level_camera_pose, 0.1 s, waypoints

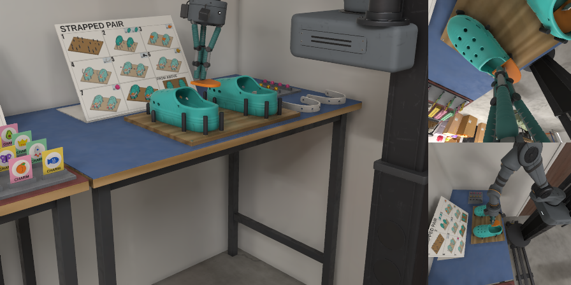R -39 301 1465, -12 99 -11, 77 17 62, 4. Base. Camera 449, 0 32 95, 100 0 0
R490575616488599489577517562004 B500500500

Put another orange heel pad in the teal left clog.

R486576612487599489579517559000 B500501500
